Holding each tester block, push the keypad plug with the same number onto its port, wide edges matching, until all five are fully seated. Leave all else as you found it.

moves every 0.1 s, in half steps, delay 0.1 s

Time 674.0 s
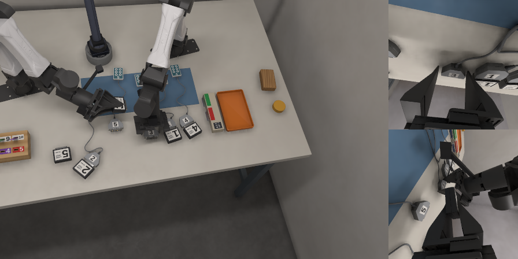C563 R478772403590529468533406506016 L501793390509584447599500517060

L502514504503500500460
L502514504503500500490
L502512504503500500490
L503512506503500500490
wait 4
L497488500500500500500
L491462497497502500500
L490438505499506501500
L488418508499514504500
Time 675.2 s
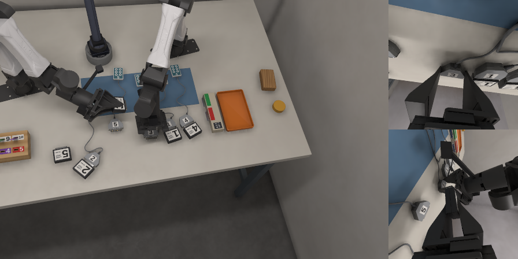C563 R478772403590529468533406506016 L501793390509585448599500516052

L490420510502532504500
L495438512507552504500
L498468517514572505500
L501492520516582506500
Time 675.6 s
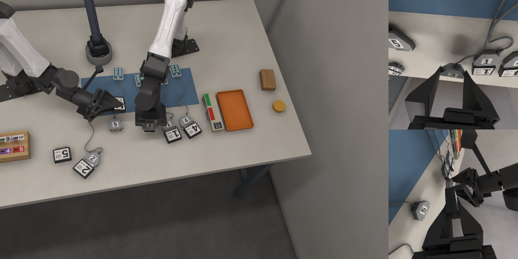C563 R478772403590529468533406506016 L500784393503586450600500506052

L501496525509590511500
L497496530502592515500
L495494528492592520500
R497498500 L495494528483588525500
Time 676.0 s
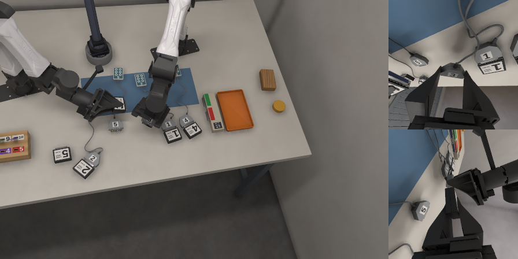C563 R478772403590529468533406506016 L500782398474589464588507453052

R508496500499498499500 L497494530474584528500
R520494499 L500492530469580531500
R532496495498500496500 L497490524462572530500
R541496491500500494500 L492488517459560530500
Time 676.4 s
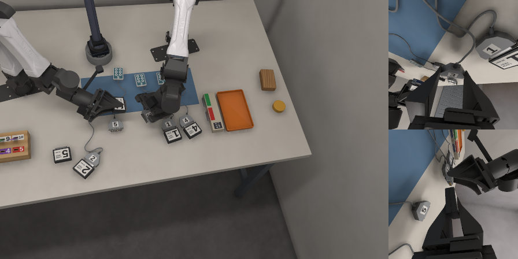C563 R479772403590530469533406506016 L500782402445579475552509415052

R548498490 L484486515466544525500
R549498488 L481484509475528518500
R544496491 L482480499483514509500
R534492493 L488478489490504502500
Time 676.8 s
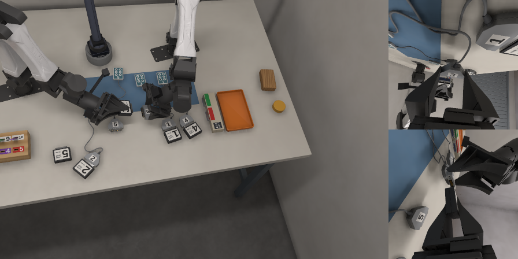C563 R485774402590530469533406505016 L497781404427566480524497403052

L491482489
R517488497
hold
hold
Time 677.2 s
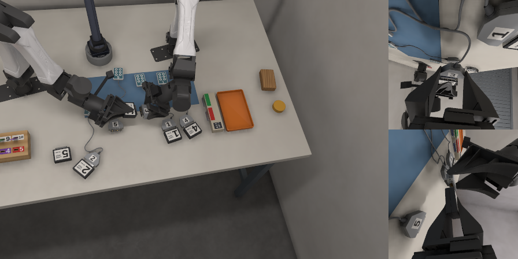C563 R488775401590530469534406505016 L496780404427565480523495403052

R511484500
hold
L494484492
L491490497497502503500
L487494505499502504500
L482494508500502506500
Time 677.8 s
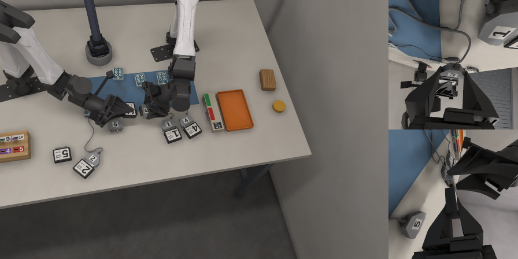C563 R488775401590530469534406505016 L496780404427565480523495403052

L479494508500502506500
L479492505500502506500
L482488499497502506500
L487484493494500503500
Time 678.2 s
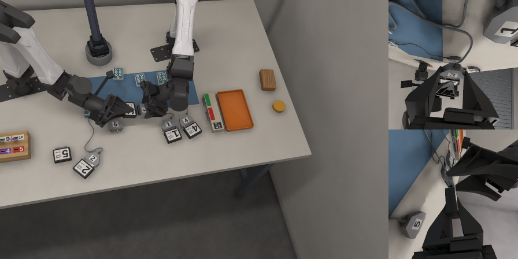C563 R488775401590530469534406505016 L494780405425564481522496403052

L490480488494500500500
hold
L490480488
hold
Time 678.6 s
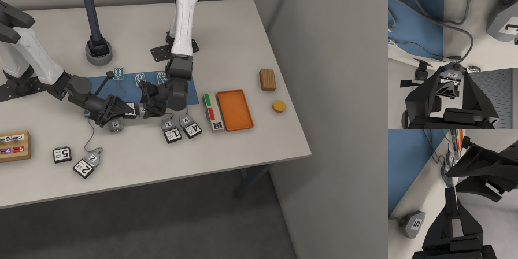C563 R488775401590530468534406505016 L493779404426564481523497403052

hold
R508496512501494499500 L468468487486508515500
R508506524504490501500 L447454486483514525500
R509508525503490503500 L429436486480520536500
R512508525 L410416485478524545500
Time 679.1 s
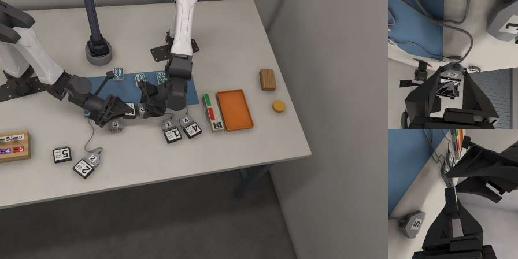C563 R488775401590530469534406505016 L492779404425564480523497403052

R515510528 L392396487476528552500
R516512536504486504500 L374378489471536561500
R514516567510470507500 L362364487451550561500
R511522597517452508500 L356352481433564561500
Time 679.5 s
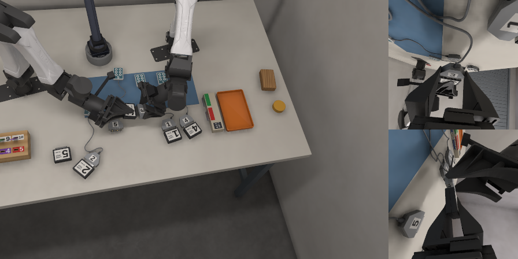C563 R488775400590530467533406506016 L491778403425562478526498403052

R510522604517450508500 L355348483430566561500
R511522597516454506500 L359350484440560562500
R515516563509474505500 L372362491461544562500
R517510532504490504500 L382374495478534562500
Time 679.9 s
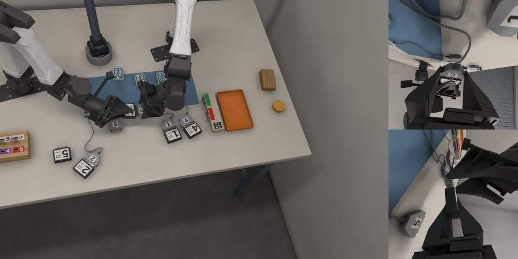C563 R488775401590530470534406506016 L490778403424562479521493402052

R518508525503492503500 L384376496481532562500
R517510532503488503500 L382376495474536560500
R514516567509470505500 L371364489454550561500
R512520601516454506500 L362354484437562562500
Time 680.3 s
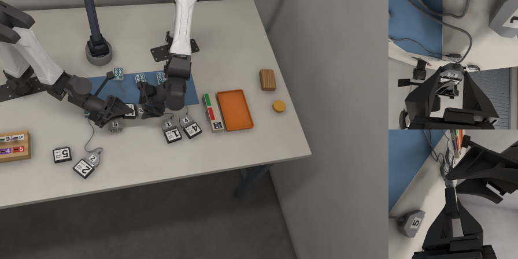C563 R488775400590530468533406505016 L490778403424562479525497403052

R510522607517452508500 L361352483434564562500
R511520600516456506500 L364354485442558563500
R512516563509474505500 L375364491461544562500
R514510529503490503500 L385378497478534562500
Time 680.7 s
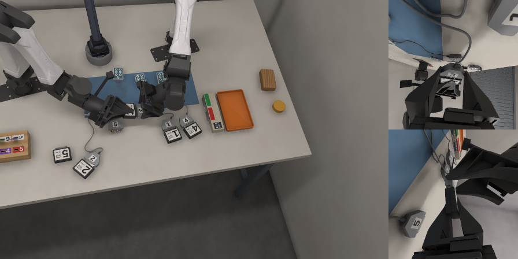C563 R488775401590530470533406506016 L490778403424562479521494402052

R515510525503492503500 L387380499481532562500
R514510532503488503500 L384378496474536560500
R512514566509472505500 L375366488456548563500
R511520597513456507500 L368354481439558563500
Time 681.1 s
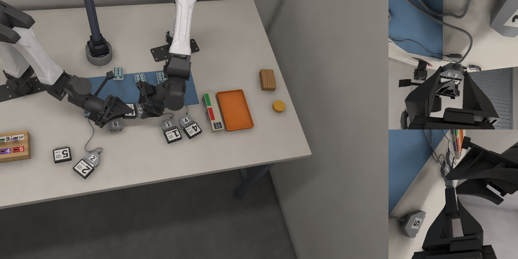C563 R488775401590530469534406505016 L490778403424562479523496403052

R511522603516454506500 L365352481436560563500
R511520597516456506500 L369358482440558562500
R511516573512468505500 L389384487455544551500
R513512548507480504500 L415414492472532542500
R510510534504486504500 L440438494481522532500
R508508524503490503500 L463460496488514522500
R506504514501496501500 L486482501495506512500
R503502506500498500500 L503502506501502501500
R502500504500500500500 L506504505501500501500
R502500504 L505504507501500501500
L502504507
hold
R502500504500498500524
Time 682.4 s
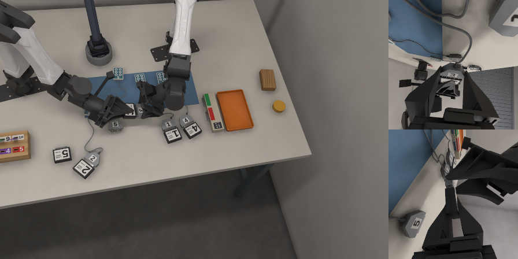C563 R488776400590530468534406505016 L492779404425563480523496403052

hold
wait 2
R499500504
R487496505500500500500
R469490507
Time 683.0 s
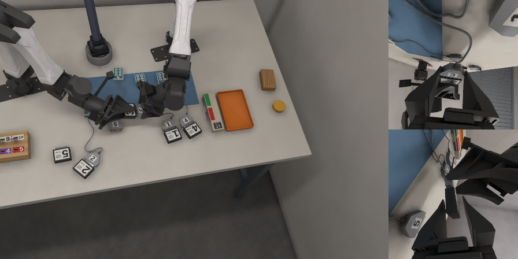C563 R488775400590530468534406505040 L492779404425563480523496403052

R445484515
R429482518 L500504506503500500500
R430484517499500501500 L500504497507492495500
R443492515 L501506487511482488500
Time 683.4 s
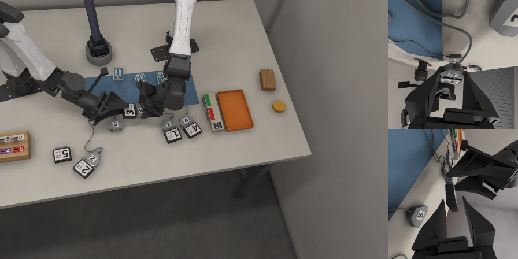C563 R481773402590530468533406506040 L491779404425563480523496403052

R464500510 L503508479518464481500
L500506470523448475500
R489508503 L503504465523432472500
L504506463520422472500
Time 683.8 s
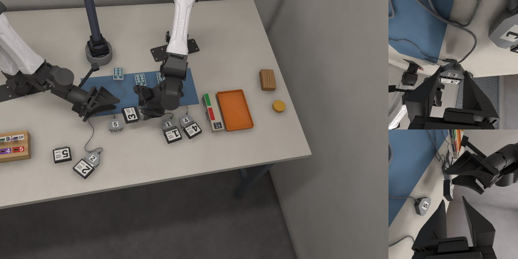C563 R474771404590529468533406506040 L493781403436573476540504408052

L507514469515414475500
L508520474511410480500
L506520473501412484500
L506524473493420490500
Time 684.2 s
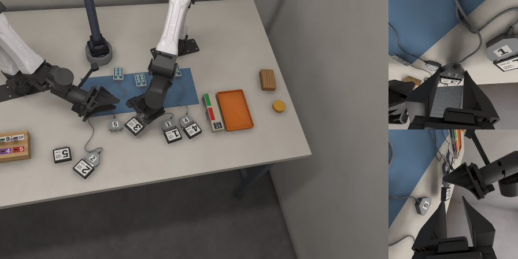C563 R474771404590529468533406506040 L494784399465585461578504438052

L503536476491438495500
L505548480494458497500
L508550483
L509542487
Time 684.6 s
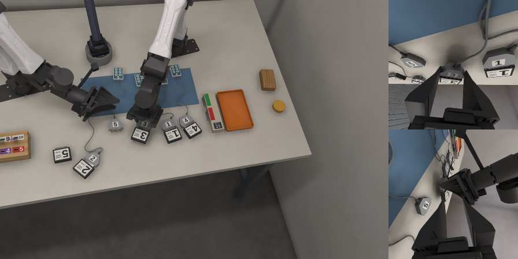C563 R474771404590529468533406506040 L496789395487585449596498473052

L505528491
hold
hold
L504512501500498500513
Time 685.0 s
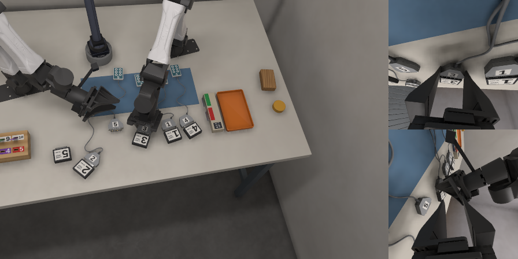C563 R474771404590529468533406506040 L496793393488584448597498476052

hold
hold
hold
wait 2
R488500486495504509507 L503484497500498500500
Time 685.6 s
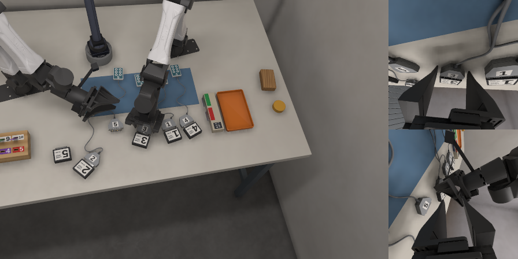C563 R474771404590529468533406506040 L496793393488584447597498476065

R480496471488510519514 L500460494497498500503
R461500448477514539500 L488432495499494501500
R442502430472516556507 L472414495497488503508
R422510417470514573500 L443420496502470504500
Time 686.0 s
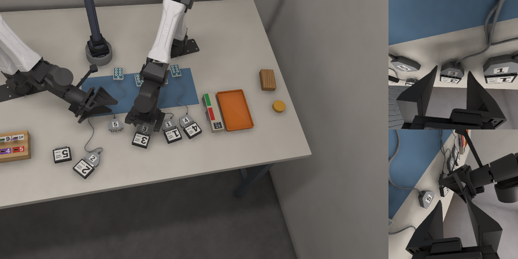C563 R471772400585538463544411509054 L496790393489585449597498476068

R410518411473510585507 L418440503507452504500
R405520409478504591500 L403464508509440503500
R405518409485498593505 L398488510506442500500
R405520412491494592500 L406514511501458499500
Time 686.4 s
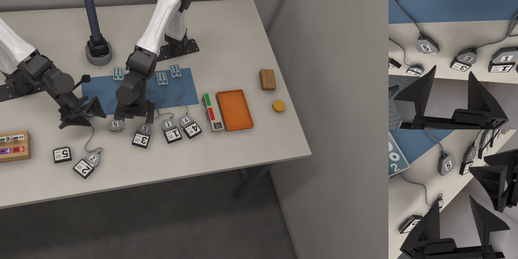C563 R457776387558565450580442517068 L484779394499586450600501500073

R402522415498490591500 L415530509497474500500
R406524421503488573500 L436534504
R415530430505490556500 L456528500
R430538446507494534500 L472516495
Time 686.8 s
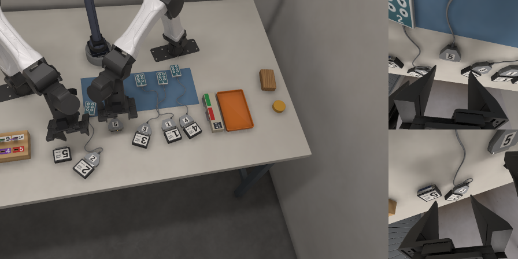C563 R441780373522584450597489524073 L471783396508587451598501519073

R446544461505496518500
R466534472
R480526484
hold
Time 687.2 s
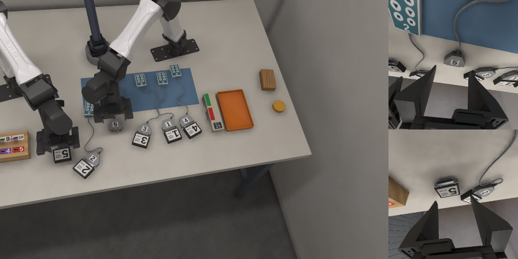C563 R432785365511587453596502526073 L468785396508587451598501519073

L494500492
hold
hold
R496514502
R497518500 L495502493
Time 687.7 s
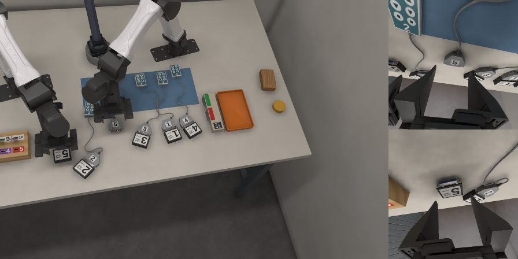C563 R431786364511587452596502526073 L468785396508587451598501519073

R494528500 L497510497
R492536500 L500522503499500499500
R492542500 L503542506497498497500
R493542502 L506556508497498494500
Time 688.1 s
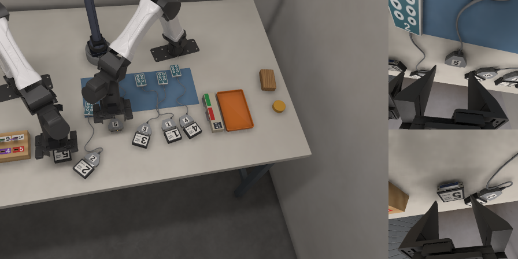C563 R430790364510588453596503526073 L467786396508586450598502519073

R496534502 L507552507
R496524504 L507542504497500497500
L504528504
R497512503504500501500 L503520503
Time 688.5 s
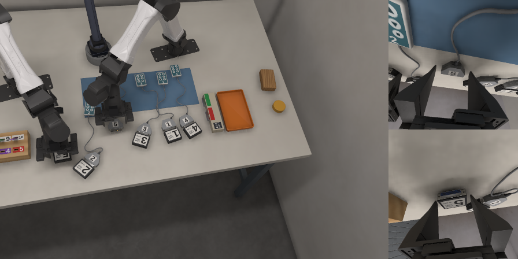C563 R430794364511587453596503526073 L468792396509585448598502519073

R497510503
hold
hold
R497504500501500501460 L504512504501500496460
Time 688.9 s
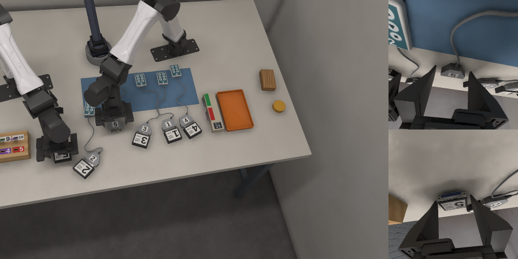C563 R430795364510588453596503526073 L468793396508585448598502519073

R497504500501500501460 L504512504501500496460
R497504500501500501460 L504510504500500497460
R497504500501500501460 L504510504500500497490
R497504500503500500490 L504512504500500497490
R497504500503500500490 L504512504503500497490
R497504500501500501490
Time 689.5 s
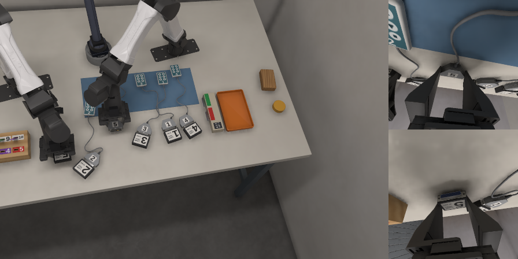C563 R430795364510588453596503526054 L468793396509584447598502520052

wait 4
R506484500499500499500 L502486504499500499500
R513464501496500496500 L502460504497500503500
R520440505494502492500 L510442512499496507500
R533422509492504485500 L515428516498492517500
R550424519490510466500 L512422517492486541500
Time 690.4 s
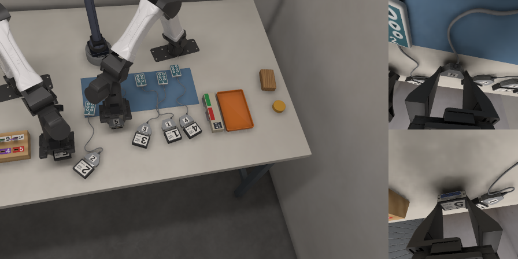C563 R431791366511588453597501526054 L470789398509585448598502520052

R565440533491518448500 L513428512487476564500
R578452545494524429500 L515442519486472585500
R585464552500524418500 L511454524485472598500
R587470556505522412500 L510460528487478602500
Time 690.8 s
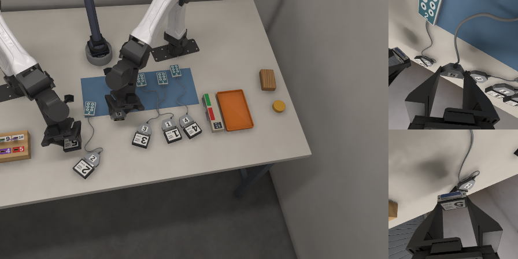C563 R442781371531579447595473516054 L472778400484580442586540531052

R591470557509518408500 L508458529484484603500
R591472557516514409500 L510454531483492598500
R591474557522508409500 L513452533479500593500
R589472557526500410500 L514458535482508587500
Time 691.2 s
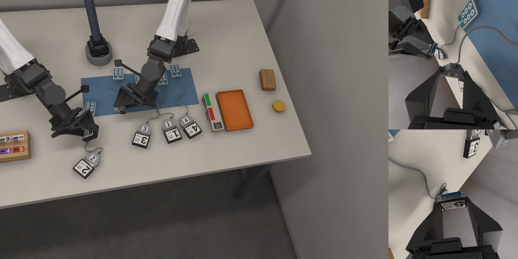C563 R457777380561558446570429503054 L473772405450555433546582533052

R586466560529494410500 L514462538483514577500
R583468561535488415500 L513466536486520566500
R580470561535484421500 L510470531485522554500
R575470548530482435500 L508476515487518537500
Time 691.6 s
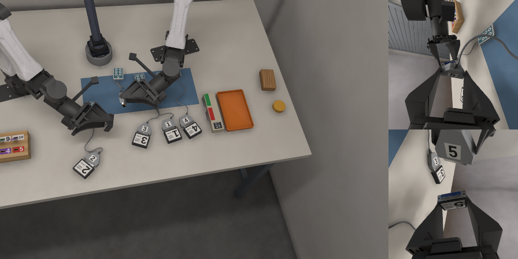C563 R472772388585528455526404489054 L476765410428521434508597521052

R568472533522484452500 L506482503491512522500
R553484516513490471500 L505492494493508510500
R543494504507496487500 L504502493
R527498500 L503502491
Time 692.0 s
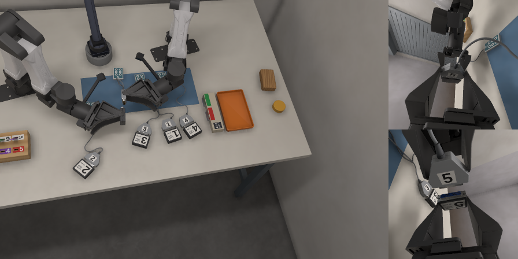C563 R482769393592511463503403478054 L477763410421508439497599516052

hold
hold
hold
L504494490
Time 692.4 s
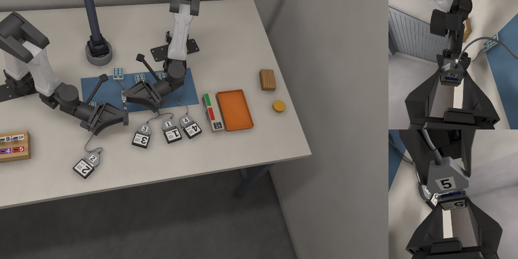C563 R484770393592512463503403477054 L477764410421508439498599516052

L504498487499500504500
L506500484500500506500
L506500484499502507500
L506500481499502507500
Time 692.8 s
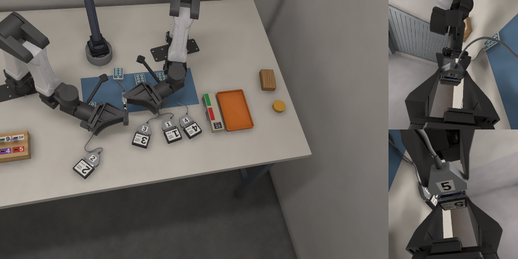C563 R484770393592512463503403477054 L477765409421508439496598517052

L505500483
L504500484
L504498487
L502496489
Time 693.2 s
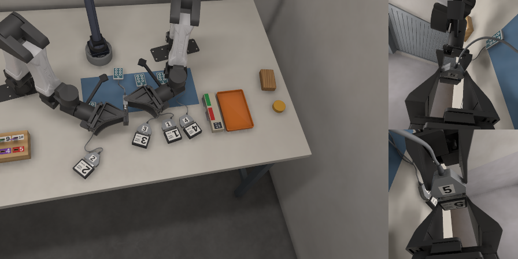C563 R484770393592512463503403477054 L478765407420506440494598517052

L502496489
hold
R507490501
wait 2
R510486539500480494500 L520502467500482500500
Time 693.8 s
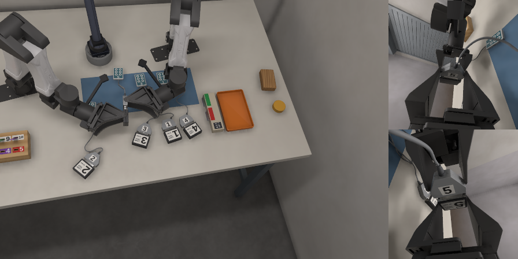C563 R484770392592512463503403477054 L478766406420506440494598517052

R513482577500460492500 L537508442504464498500
R511470611492444488500 L555518417511450500500
R510456643487430482500 L574530394520434499500
R502446674482414478500 L597542372525420499500
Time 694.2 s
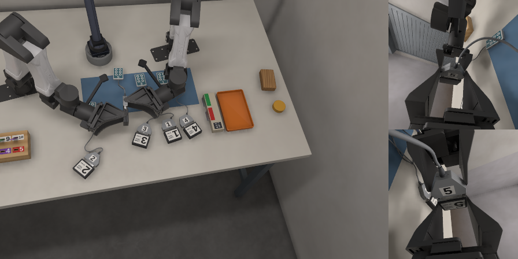C563 R484770394593511465503402478054 L478766405421507439493598519052

R498440700483400474500 L616546354524408495500
R494454707505398480500 L620514347497406486500
R492468708525400488500 L621480343469406477500
R492472708528400488500 L620472344465408479500
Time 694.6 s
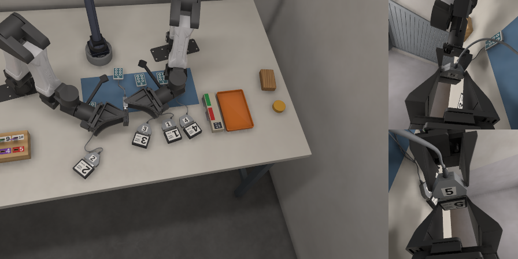C563 R484770395593511466504402479054 L479767405422508438492597522052

R492470706518400487500 L620478347475408485500
R495452703491400481500 L618510353508406497500
R498434702468400473500 L616544360534406504500
R498432702466400472500 L616550360538406506500
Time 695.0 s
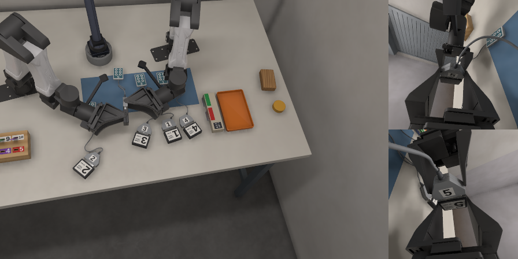C563 R484770395593512466503403475054 L479767404422507438494598518052

R496432701476400473500 L616542360525408496500
R495448703498400479500 L619510354501408490500
R494466707515400487500 L619478348475408483500
R492470706519400488500 L619470348470408483500
R494466704514400485500 L617476350477408487500
